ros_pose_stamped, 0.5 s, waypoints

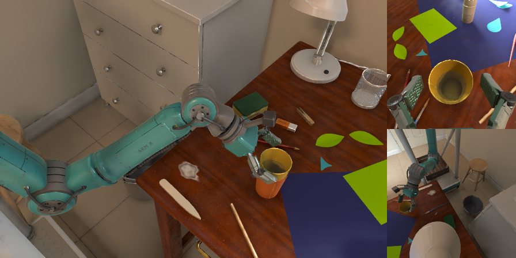R 809 -430 876, 37 -70 -61, -88 -47 0, 96. Camera 352 -590 1534, 47 43 -77, 68 -74 0
pose: {position: {x: 0.8086, y: -0.4302, z: 0.8765}, orientation: {x: 0.770, y: -0.461, z: 0.377, w: 0.228}}
gripper: {position: 0.0960}

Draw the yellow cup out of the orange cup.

pose: {position: {x: 0.8131, y: -0.4370, z: 0.8709}, orientation: {x: 0.769, y: -0.462, z: 0.378, w: 0.229}}
